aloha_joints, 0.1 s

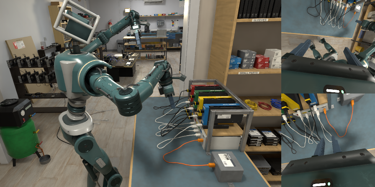R joints 94 96 -82 127 81 -92 65, 350 -438 1090, 24 -17 -96, -58 -82 0, 24. L joints 114 19 -74 70 -56 99 -153, 453 10 1329, -9 -43 -90, -58 -71 40, 110. Torso joints 460. Base. Camera -246 -1049 1514, 51 77 -39, 83 -56 -3
[1.996, 0.327, -1.290, 1.217, -0.983, 1.735, -2.663, 1.00, 1.644, 1.675, -1.439, 2.210, 1.417, -1.612, 1.134, 0.22, 0.460, 0.000, 0.000, 0.000]

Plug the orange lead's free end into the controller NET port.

[1.996, 0.327, -1.290, 1.216, -0.983, 1.735, -2.663, 1.00, 1.663, 1.661, -1.405, 2.198, 1.468, -1.667, 1.132, 0.22, 0.460, 0.000, 0.000, 0.000]
